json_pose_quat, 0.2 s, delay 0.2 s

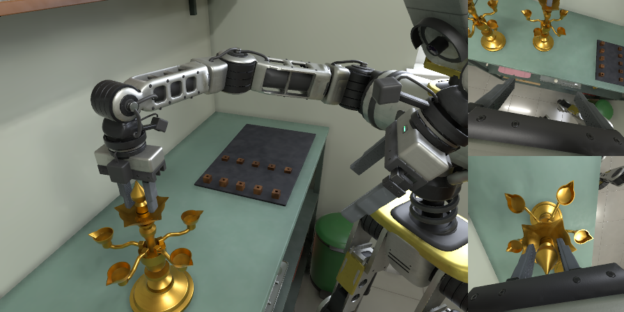R 590 -214 274, 0 0 -100, -72 69 0, 40. L 313 47 379, 37 -44 -82, -76 -65 0, 110. Base. Camera 636 305 665, -37 -77 -52, -89 45 -3
{"right": {"position": [0.590, -0.214, 0.274], "rotation": [0.001, -0.393, 0.920, 0.001], "gripper": 0.040}, "left": {"position": [0.313, 0.047, 0.379], "rotation": [0.125, 0.865, -0.401, 0.275], "gripper": 0.110}, "base": [0.000, 0.000, 0.000]}

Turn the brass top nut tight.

{"right": {"rotation": [0.001, -0.468, 0.883, 0.001]}}
